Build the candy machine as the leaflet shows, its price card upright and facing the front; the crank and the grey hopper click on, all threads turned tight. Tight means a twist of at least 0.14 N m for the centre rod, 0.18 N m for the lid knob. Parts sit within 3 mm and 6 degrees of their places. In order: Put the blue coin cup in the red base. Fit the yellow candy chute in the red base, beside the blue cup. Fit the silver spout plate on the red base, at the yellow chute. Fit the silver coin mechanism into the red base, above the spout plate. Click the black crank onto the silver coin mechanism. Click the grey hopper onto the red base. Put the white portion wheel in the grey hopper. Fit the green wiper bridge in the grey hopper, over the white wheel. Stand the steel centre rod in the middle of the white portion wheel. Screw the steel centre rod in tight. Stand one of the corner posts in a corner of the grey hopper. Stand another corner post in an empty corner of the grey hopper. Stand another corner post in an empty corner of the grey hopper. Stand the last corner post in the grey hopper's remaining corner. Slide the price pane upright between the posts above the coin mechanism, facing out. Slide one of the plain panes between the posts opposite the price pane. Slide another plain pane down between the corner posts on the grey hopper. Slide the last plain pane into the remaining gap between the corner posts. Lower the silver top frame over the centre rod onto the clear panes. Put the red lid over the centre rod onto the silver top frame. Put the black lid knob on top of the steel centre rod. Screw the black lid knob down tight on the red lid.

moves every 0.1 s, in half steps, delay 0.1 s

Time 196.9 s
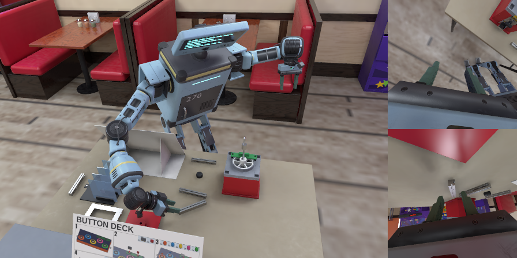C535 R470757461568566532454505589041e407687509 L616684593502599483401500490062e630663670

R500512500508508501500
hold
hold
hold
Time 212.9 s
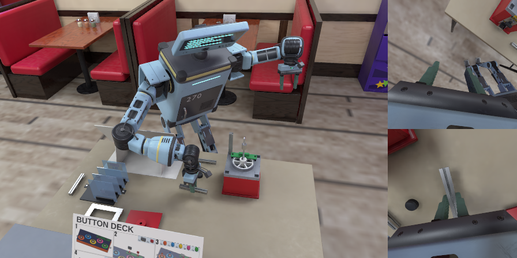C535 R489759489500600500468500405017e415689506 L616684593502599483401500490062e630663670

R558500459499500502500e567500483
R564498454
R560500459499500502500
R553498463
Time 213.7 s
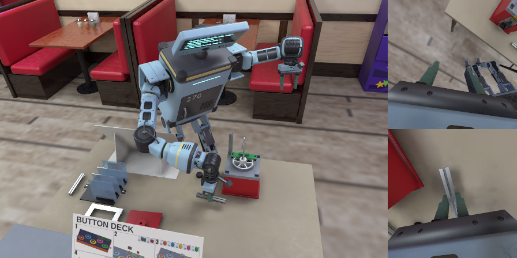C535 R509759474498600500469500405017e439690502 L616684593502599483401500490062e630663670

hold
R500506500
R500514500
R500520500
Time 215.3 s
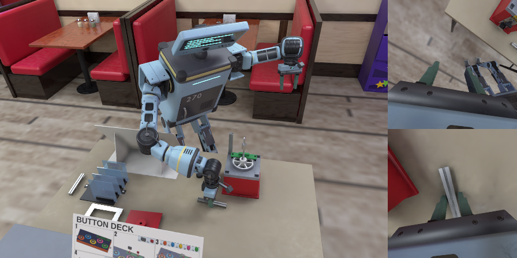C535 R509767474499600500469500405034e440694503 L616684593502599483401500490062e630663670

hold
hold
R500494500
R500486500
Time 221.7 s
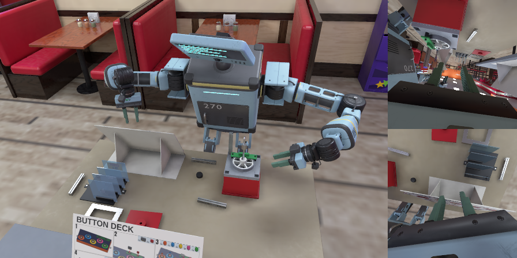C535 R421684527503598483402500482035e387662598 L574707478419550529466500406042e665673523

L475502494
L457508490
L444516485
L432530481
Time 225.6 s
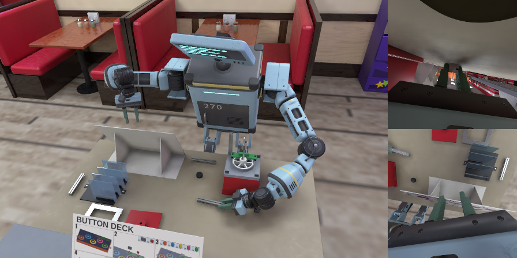C535 R421684526503598483402500482035e387662598 L518765470418549528468501405018e620710499

hold
L500494500
L500486500
L500474500
L500468500
L501470498
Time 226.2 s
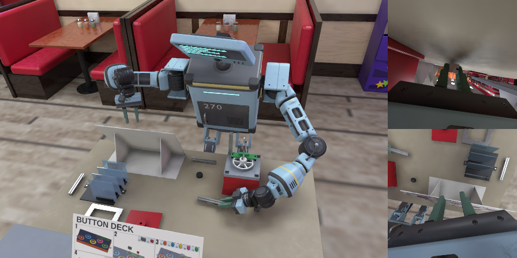C535 R421684526503598483402500482035e387662598 L518762471418550528468501405018e621708498

L500480500
L500490500
hold
hold
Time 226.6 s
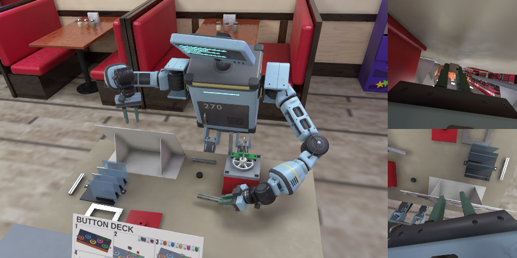C535 R421684526503598483402500482035e387662598 L518757471418550528468501405018e623706498

hold
L503490491494500498500
L510480478487502494500
L517466462479502487500e510450478
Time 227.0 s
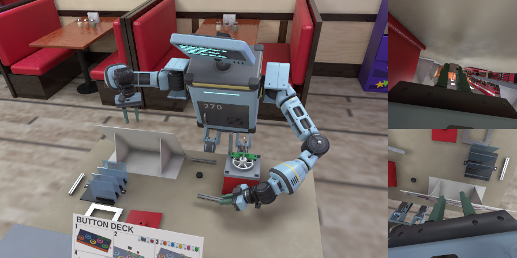C535 R421684526503598483402500482035e387662598 L519755468419553526467497406018e623704497

L524456449472502482500
L530440432466504476500
L537434424462508470500
L536426419460510469500
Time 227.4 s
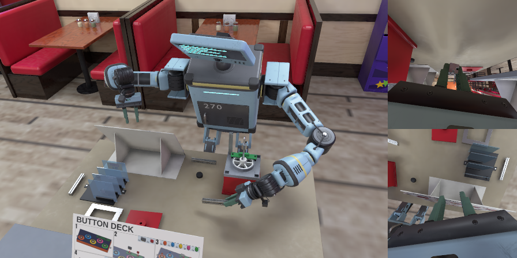C535 R421684526503598483402500482035e387662598 L524745457429568516464483408018e625693492

L538428420460510467500
L538426418461510466500
L538426418464512464500e475426479
L538426418466514463500e467428480
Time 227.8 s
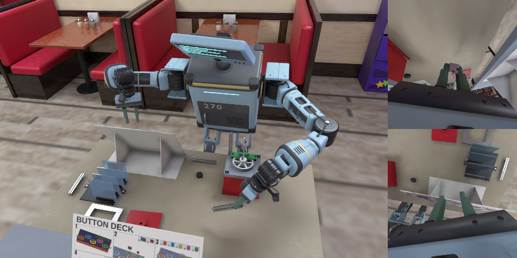C535 R421684526503598483402500482035e387662598 L532730439448586497451468419018e623677487

L540424419469514462500e462434483
L540422419469514462500e458438486
L540424419469514460500
L540422419472514457500
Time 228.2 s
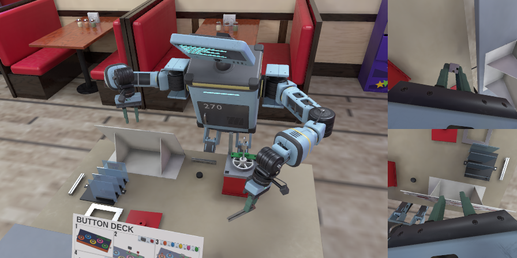C535 R421684526503598483402500482035e387662598 L542711420476595478431467435018e613660483

L539424422476514458500
L535430429479514461500
L529440438483512464500
L521456456488510475500
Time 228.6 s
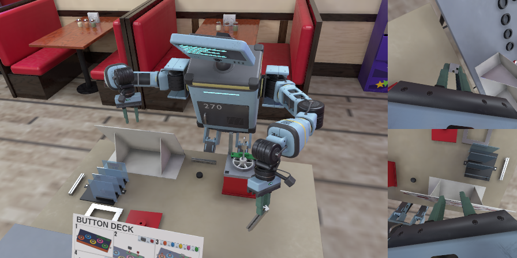C535 R421684526503598483402500482035e387662598 L549698406499594465419479446018e603653482

L513474473493506485500
L507488485496502492500
hold
hold
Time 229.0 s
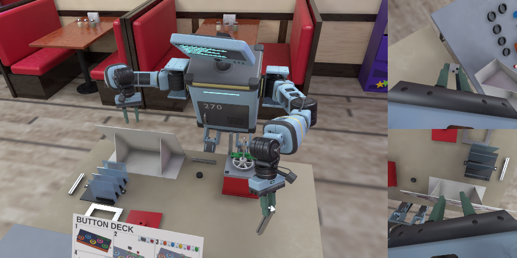C535 R421684526503598483402500482035e387662598 L552692401507592461415485449018e596649482

hold
hold
hold
L499502502
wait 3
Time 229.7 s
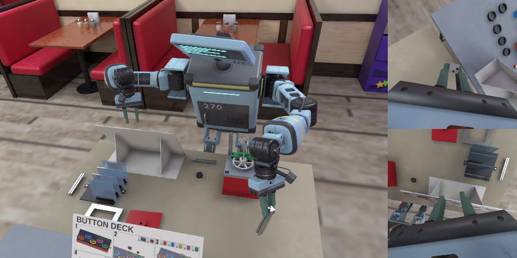C535 R421684526503598483402500482035e387662598 L551693401507592461415485449018e596650482

B499499501
B498497503
B497494506
B495491510
B493488513
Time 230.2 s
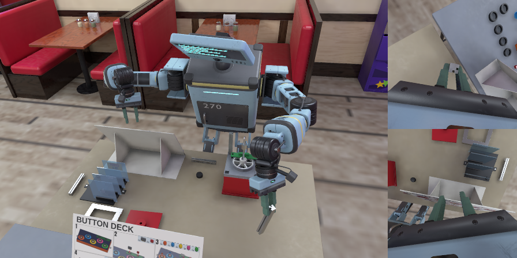C535 R421684526503598483402500481035e386662598 L553693402507592461416485448018e596650483

B491485516
B489482519
B488479523
B487476526
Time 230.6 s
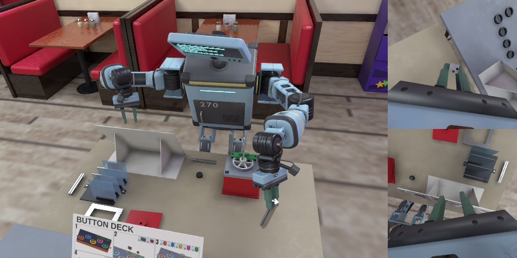C535 R418684526504598483403500475035e379662595 L558693410510592461419485443018e596650494

B485473528
B484471530
B483469533
B482467535
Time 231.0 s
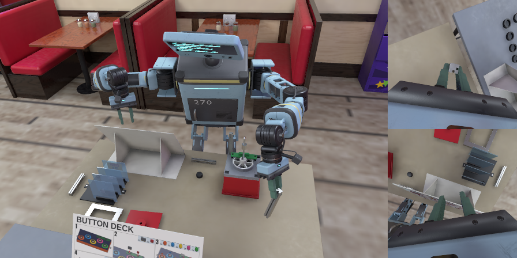C535 R415684525506598484406500467035e371662592 L563693421513592462424485437018e595650506

B481466536
B480464538
B479462540
B478461541
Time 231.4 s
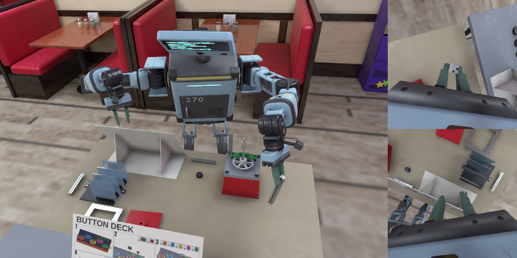C535 R411684524508598484410500457035e360662585 L569693437517592464431485429018e592650524

B478460542
B478460543
B478460543
B478459543
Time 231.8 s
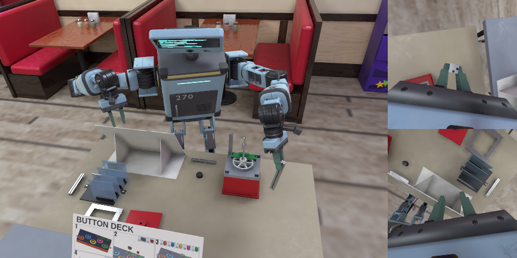C535 R406684522510598486416500446035e348662577 L574693456521592466441485421018e586650545

B478459543
B478460543
B478460542
B479461541
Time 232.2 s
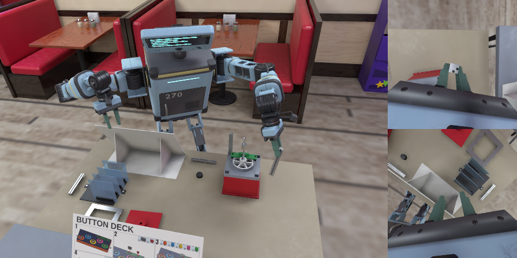C535 R401684519511598487424500435035e337662566 L577693475525592469452485414018e577650565

B479463540
B480464538
B481465537
B482467535
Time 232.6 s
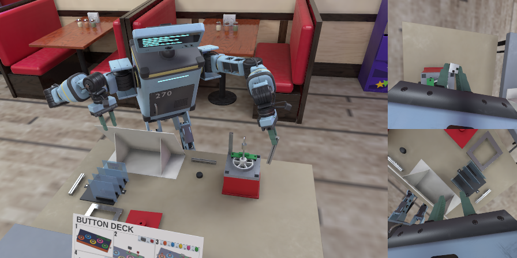C535 R398684517513598488432500427035e328662555 L577693494529592473462485409018e566650583

B483470533
B484472530
B485474528
B486476525
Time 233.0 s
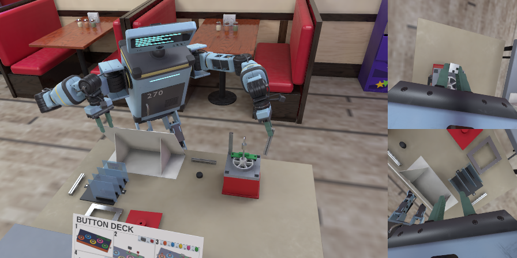C535 R395684514514598490439500420035e322662545 L576693508531592476471485405018e556650597

B488479522
B490482519
B491485516
B493488513
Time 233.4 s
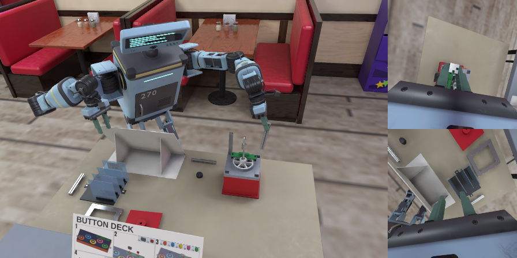C535 R393684512515598491445500417035e318662538 L574693518533592478477485404018e548650606

B495491510
B496494507
hold
hold
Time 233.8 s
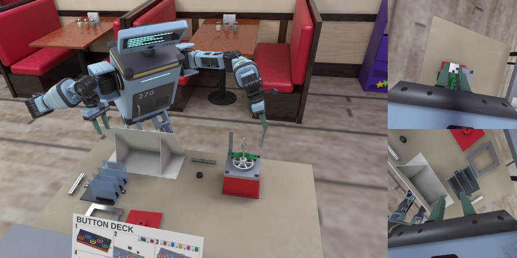C535 R392684511515598491447500415035e316662534 L573693522534592479480485403018e544650610

hold
hold
hold
hold
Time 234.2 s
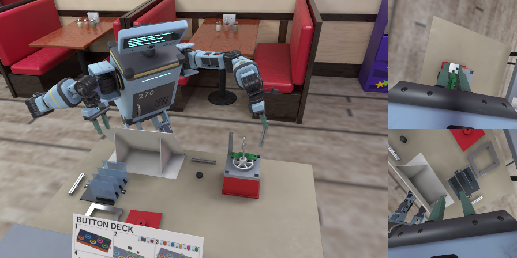C535 R393684511515598491447500415035e316662534 L573693522533592479480485403018e544650610

hold
hold
L500488500
L500472500
L497454501
